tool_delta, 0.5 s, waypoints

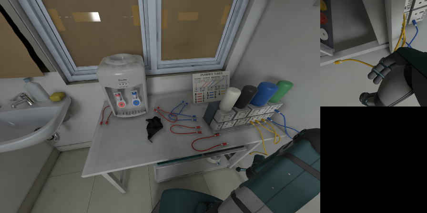R 647 744 265, 60 80 -1, 49 -36 79, 30, tips 15 25 124, 21 69 125, 4 70 126. Base. Camera 1397, 0 66 75, 100 0 0

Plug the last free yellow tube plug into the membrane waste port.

R559544613462442468499t499500500i500500500m500500500 B500500500
